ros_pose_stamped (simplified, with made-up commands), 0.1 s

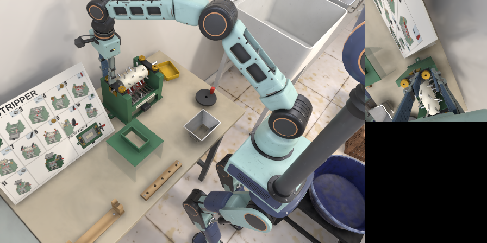R 635 197 948, -1 0 -100, 99 -16 -1, 33. Base. Camera -7 683 1749, 31 -52 -80, -75 -64 13
pose: {position: {x: 0.6348, y: 0.1974, z: 0.9484}, orientation: {x: -0.763, y: -0.646, z: 0.002, w: 0.002}}
gripper: {position: 0.0334}
base: {forward: 0.0000, left: 0.0000, turn_left: 0.000}

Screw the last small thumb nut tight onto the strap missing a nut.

pose: {position: {x: 0.6348, y: 0.1974, z: 0.9482}, orientation: {x: -0.594, y: -0.804, z: 0.000, w: 0.003}}
base: {forward: 0.0001, left: 0.0000, turn_left: 0.000}
